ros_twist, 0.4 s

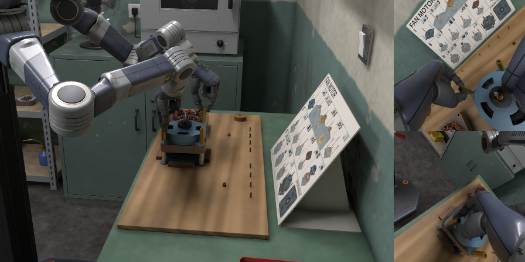R 440 -54 134, 0 0 -100, -37 93 0, 1, tips 15 35 124, 16 56 125, 7 45 63, -10 43 56, -22 42 51. L 546 57 155, 0 0 -100, -99 17 0, 1, tips 17 -35 124, 18 -57 125, 6 -45 63, -10 -43 56, -22 -41 51. Base. Camera 658 -1272 643, -9 92 -39, 99 11 2

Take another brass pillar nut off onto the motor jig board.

right_twist: {linear: {x: 0.018, y: -0.015, z: 0.058}, angular: {x: 0.00, y: 0.00, z: 0.00}}
right_gripper: {position: 0.000}
right_thumb: {thumb_x: 0.000, thumb_y: 0.000, thumb_z: 0.000}
right_index: {index_x: 0.000, index_y: 0.000, index_z: 0.000}
right_middle: {middle_x: 0.000, middle_y: 0.000, middle_z: 0.000}
right_ring: {ring_x: 0.000, ring_y: 0.000, ring_z: 0.000}
right_little: {little_x: 0.000, little_y: 0.000, little_z: 0.000}
left_twist: {linear: {x: 0.044, y: 0.007, z: 0.003}, angular: {x: 0.00, y: 0.01, z: -0.56}}
left_gripper: {position: 0.000}
left_thumb: {thumb_x: 0.000, thumb_y: 0.000, thumb_z: 0.000}
left_index: {index_x: 0.000, index_y: 0.000, index_z: 0.000}
left_middle: {middle_x: 0.000, middle_y: 0.000, middle_z: 0.000}
left_ring: {ring_x: 0.000, ring_y: 0.000, ring_z: 0.000}
left_little: {little_x: 0.000, little_y: 0.000, little_z: 0.000}
cmd_vel: {linear: {x: 0.000, y: 0.000}, angular: {z: 0.000}}
